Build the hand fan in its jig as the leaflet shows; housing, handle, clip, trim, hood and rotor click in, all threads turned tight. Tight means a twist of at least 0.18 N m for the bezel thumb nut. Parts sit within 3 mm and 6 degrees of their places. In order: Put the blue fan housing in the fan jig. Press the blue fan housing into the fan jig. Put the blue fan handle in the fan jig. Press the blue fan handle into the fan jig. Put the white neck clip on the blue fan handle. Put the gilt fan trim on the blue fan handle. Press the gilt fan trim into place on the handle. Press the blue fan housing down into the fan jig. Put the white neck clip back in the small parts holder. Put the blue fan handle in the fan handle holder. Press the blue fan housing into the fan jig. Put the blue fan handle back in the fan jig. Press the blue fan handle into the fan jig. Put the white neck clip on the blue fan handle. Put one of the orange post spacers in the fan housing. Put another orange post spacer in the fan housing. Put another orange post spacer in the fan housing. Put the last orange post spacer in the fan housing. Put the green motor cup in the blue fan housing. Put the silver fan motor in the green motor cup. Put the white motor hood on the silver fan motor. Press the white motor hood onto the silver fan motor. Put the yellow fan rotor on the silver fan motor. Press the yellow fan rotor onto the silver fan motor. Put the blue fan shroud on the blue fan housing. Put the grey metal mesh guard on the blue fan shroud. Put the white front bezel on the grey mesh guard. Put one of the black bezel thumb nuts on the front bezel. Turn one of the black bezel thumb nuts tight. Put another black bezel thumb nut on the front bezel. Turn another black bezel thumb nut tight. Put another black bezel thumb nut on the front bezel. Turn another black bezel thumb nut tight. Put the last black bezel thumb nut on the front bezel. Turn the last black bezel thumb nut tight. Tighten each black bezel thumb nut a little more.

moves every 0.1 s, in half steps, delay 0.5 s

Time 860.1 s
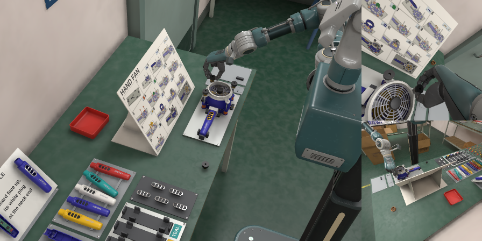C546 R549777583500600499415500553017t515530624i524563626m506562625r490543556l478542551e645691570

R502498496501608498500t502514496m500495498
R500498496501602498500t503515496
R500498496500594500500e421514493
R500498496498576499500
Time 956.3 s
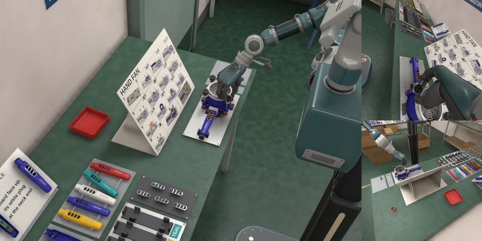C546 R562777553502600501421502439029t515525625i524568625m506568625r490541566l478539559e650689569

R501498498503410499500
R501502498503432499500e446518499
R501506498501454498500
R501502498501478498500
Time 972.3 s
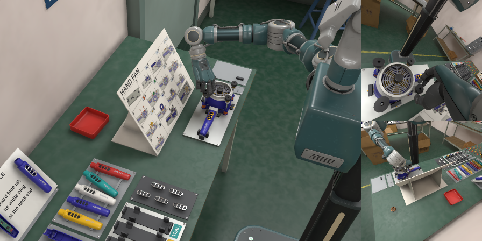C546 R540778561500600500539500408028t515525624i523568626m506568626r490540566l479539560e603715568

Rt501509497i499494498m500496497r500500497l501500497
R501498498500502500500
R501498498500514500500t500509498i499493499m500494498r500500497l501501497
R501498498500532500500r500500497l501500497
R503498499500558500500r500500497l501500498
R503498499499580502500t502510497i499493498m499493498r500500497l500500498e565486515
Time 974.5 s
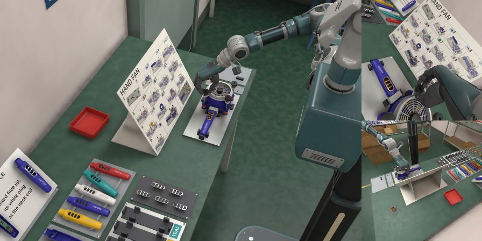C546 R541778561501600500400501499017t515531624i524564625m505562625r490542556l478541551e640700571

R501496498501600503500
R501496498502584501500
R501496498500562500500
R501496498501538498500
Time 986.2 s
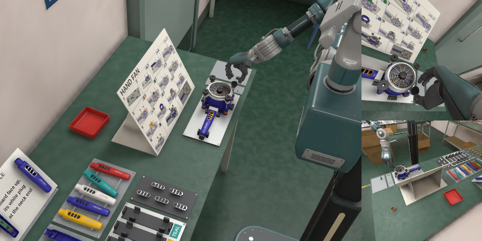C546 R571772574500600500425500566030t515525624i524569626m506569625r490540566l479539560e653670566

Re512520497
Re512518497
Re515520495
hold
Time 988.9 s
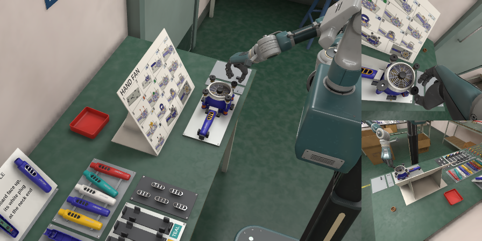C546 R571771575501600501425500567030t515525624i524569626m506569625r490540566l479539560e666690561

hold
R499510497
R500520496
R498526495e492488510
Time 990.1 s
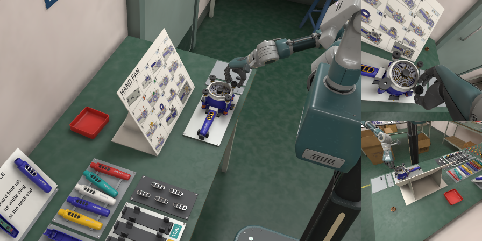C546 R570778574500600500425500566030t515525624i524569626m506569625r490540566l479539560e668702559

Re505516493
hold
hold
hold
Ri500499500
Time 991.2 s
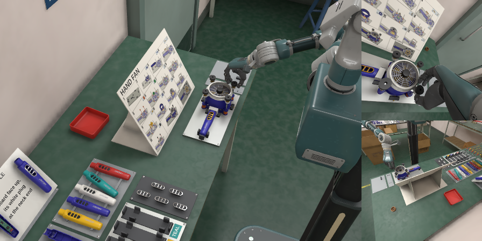C546 R570778574500600500425500566030t515525624i524569625m506569625r490540566l479539560e668703559

Rt500496500m500502501
R500500496t500500499i501506501
Rm500499500
Rt500501500
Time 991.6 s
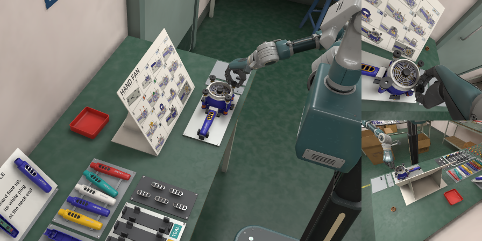C546 R570778573500600500425500566021t516529624i523564624m506566624r490540564l479539558e668703559

Ri502505501
hold
Rt500503500i501498500m500496500e494492504
R499500497t500505500i500495500m500495500
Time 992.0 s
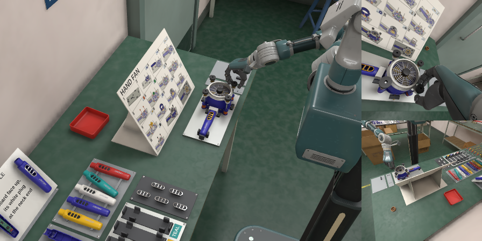C546 R571779574500600500425500566029t515524624i523567625m506569626r490540566l478539559e668703558

Rm500495500
R502498496t500504500i500495500m500499500
Rt500501500i500499500m500499500
Rt501508498i499495499m500495498r500500499l501500499
R500500496500504500500t501516495i499491497m500490496r500500497l501500497e493490506
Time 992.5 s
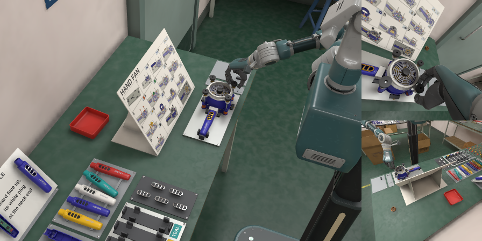C546 R571779574500600500425500566026t515526624i524567625m506566626r490540566l478539559e668702559

R500500496500516500500t502520493i499488496m499488495e481482514
R500500496500532500500t502518494r500500497l501500497e471474523
R500500496500546500500t502519494i498488496m499488495r500500497l501501497e452466532
R499498497500556500500e436460538
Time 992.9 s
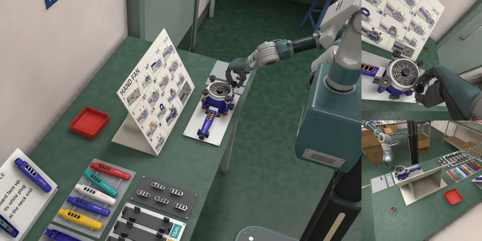C546 R571778574500600500425500566021t515529624i524565626m506565626r490540566l478539559e668702559

R499498497500560500500t504516495i497490497m500490496r500500497l500500498
R502500496500562500500t507518494i497489496m500488495r500501497l500500498
R503500497500562500500t510519494i497490497e422480526
R503500497501562498500t512519494r500501498l500501498
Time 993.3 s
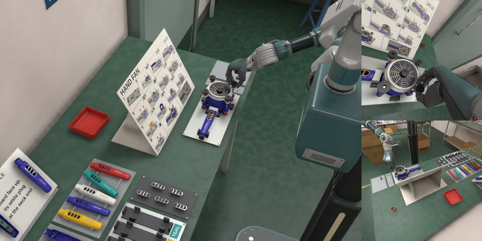C546 R571779573500600500436500577016t514532624i525563625m505563625r490540562l479539556e664699561

R502498494500562500500t513519494r500501498
R502498494498560499500
R502498496498550499500t515518494i498489496r500501499l500501499
R498498495500536500500i497487495m500490496r499502499
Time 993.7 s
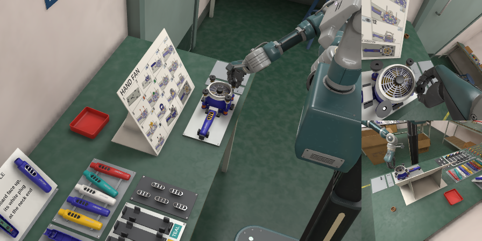C546 R570779573499600500473500596015t508532623i524562625m506563625r490540558l479540553e650692569

R498498495500520500500
Rt516518494
hold
hold
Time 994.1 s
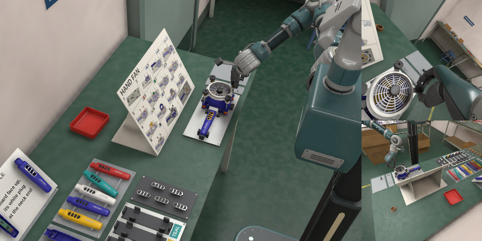C546 R571779573500600500515500599014t508533623i525563626m506561625r490541556l478541551e635688573

Rt512512497i497491498m500494498
Rt503503500i499498500m500499500
Rt500499500i500501500m500501500
Rt500498500
Rt501497500i500501499m500501499
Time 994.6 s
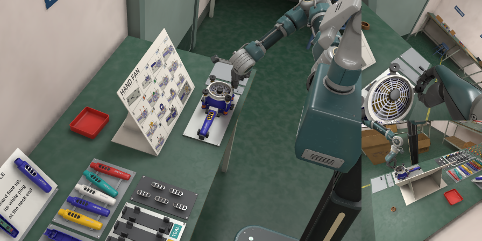C546 R571779573500600500526500596014t508534623i525564626m506561625r490543556l478541551e629687573

Rt501497500i500502499m500501499
Rt503495501i499504500m500504500r500499502l500499501
Rt504495501i498503500m500504500r501497503l501498505
Rt505496501m501504500r500498506l500499504
Ri499500500r500499504l500499503
Rt503499500i500499500m501500500l501499504
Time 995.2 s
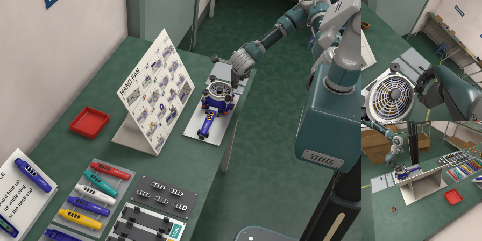C546 R571779573500600500527500596019t508531623i526566626m506564625r490543556l478541551e629687573

Rm500499500r500500502l501499504
Rr500500502
Rr500500502
Rr500500502l500500501
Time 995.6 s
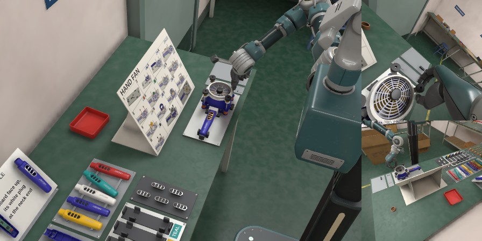C546 R570779573500600500527500596028t513526624i524569625m506569625r490540560l478540555e629687573

R501490498t500499500i500501500m500501500r500500502
R501464498500496500500r500500502e531508498
R498444499500490500500e549510497
R496444498500478500500e555512493
R491458501500468500500e551510491
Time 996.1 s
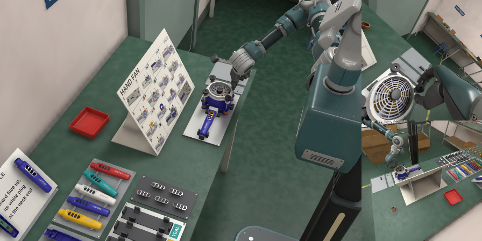C546 R571779573500600500527500596028t515525624i524568625m506568625r490540563l479539559e629687573

R490478502500462500500e543510490
R490492504500460500500e541508491
R490500502502460501500
R490500502502462501500
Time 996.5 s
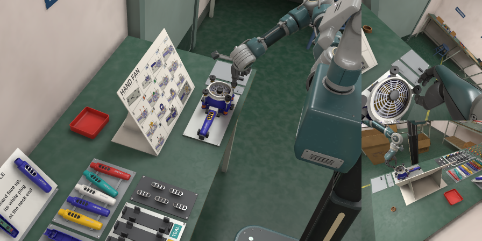C546 R570773573500600499524501597030t515525624i524569625m507569625r490540566l478539559e634688573

R491500501500462500500
R490502502500462500500
R490502502500462500500
R490502502500462500500
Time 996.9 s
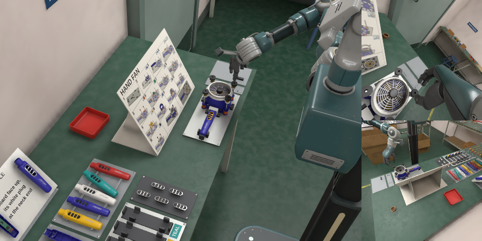C546 R568767574500600499498501600030t515525624i524569625m507569625r490540566l478539559e643690571

R488500502499460502500
R490500502501460503500
R490500502501462503500
R490500502500462500500
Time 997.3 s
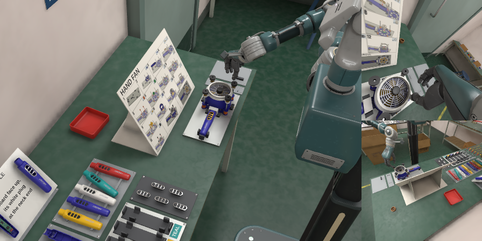C546 R566767575501600500471501596030t515525624i524569625m507569625r490540566l478539559e650691569

R490500502500462500500
R490500502500462500500
R490502502500462500500
R490502502500460500500
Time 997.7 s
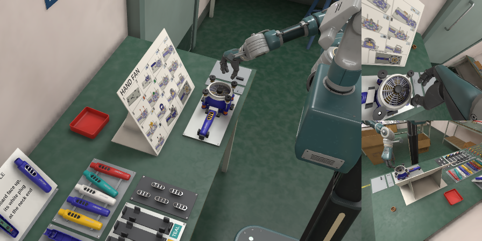C546 R564768576500600500445500584030t515525624i524569625m507569625r490540566l478539559e656693566

R490502502500460500500
R488500502500462500500
R489500500500462500500
R490500502500460500500
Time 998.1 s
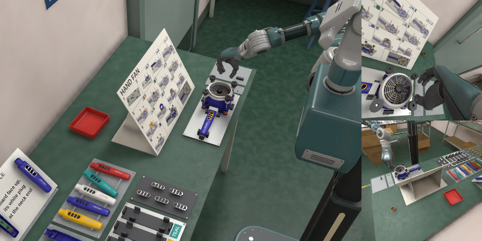C546 R561768577500600500425501566030t515525624i524569625m507569625r490540566l478539559e659693565

R490500502500460500500
R488500502500460500500
R488500502499460502500
R490502502500460500500
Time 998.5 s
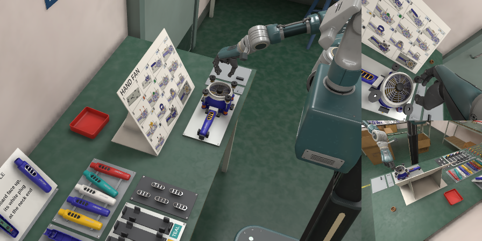C546 R559769578501600500409501542030t515525624i524569625m507569625r490540566l478539559e659693565

R491502501500462500500
R491500501500462500500
R491500501500460500500
R491498501502460501500
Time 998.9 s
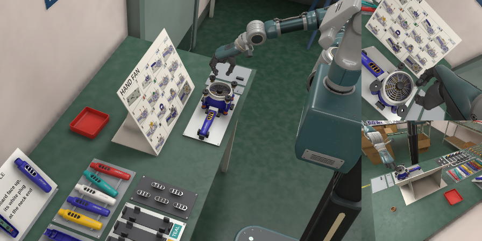C546 R557769579501600500401501515030t515525624i524569625m507569625r490540566l478539559e656692566

R489498500501460503500
R488500502500460500500
R488500502500460500500
R490500502500460500500
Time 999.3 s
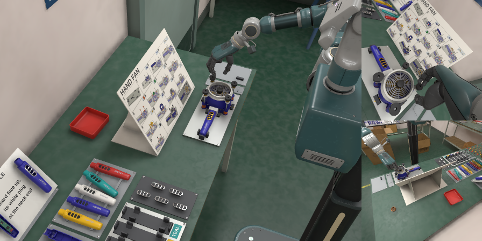C546 R555770581501600499401501488030t515525624i524569625m507569625r490540566l478539559e652691568

R493500501500462500500
R491502501500462500500
R491502501500466500500
R491506501500472500500e458498506
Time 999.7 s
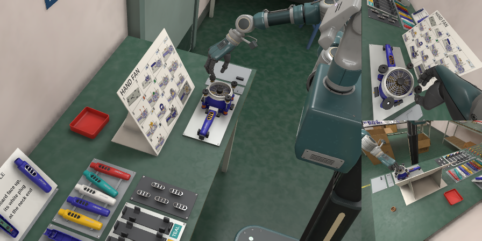C546 R552770581501600500408500461030t515525624i524569625m507569625r490540566l478539559e645691570

R496508500500480500500e468496504
R498508499
R503506499502496501500
hold
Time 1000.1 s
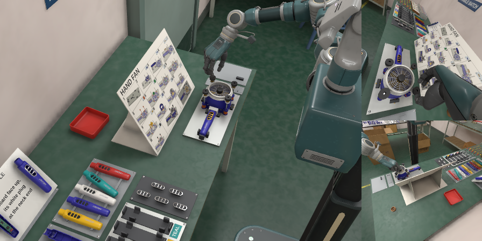C546 R550770582501600500422500437030t515525624i524569625m507569625r490540566l478539559e636690572

R502498496500500500500
hold
hold
hold
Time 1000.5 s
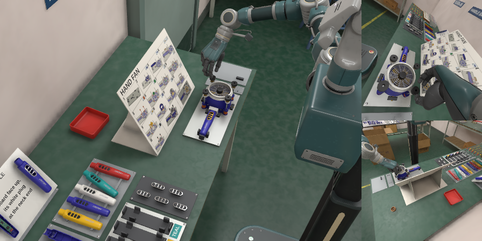C546 R549772583500600499433500426030t515525624i524569625m507569625r490540566l478539559e629690573

hold
hold
R503498497
hold
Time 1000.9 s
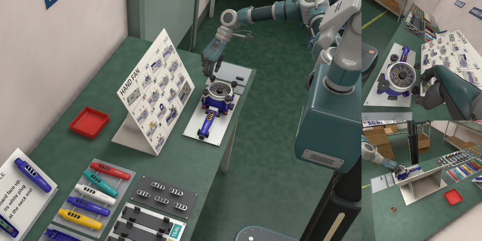C546 R549772583500600500433500426030t515525624i524569625m507569625r490540566l478539559e629690573

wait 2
R502512496
R502526496
R502530496502500501500
R501520498
R503510497
